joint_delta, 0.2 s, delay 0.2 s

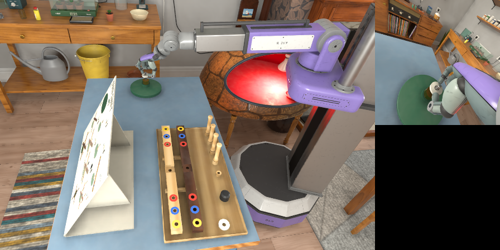R joints -16 86 185 -20 -51 42, 827 180 82, 4 9 -100, 96 -28 2, 8, tips 17 27 105, 18 67 105, 7 32 73, -8 29 67, -17 31 59. Torso joints 640. Camera 427 1177 730, 13 -73 -67, -97 -24 8

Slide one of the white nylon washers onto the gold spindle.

R500491501497509505492t500504498i501495498m500500501r500500498l501500501
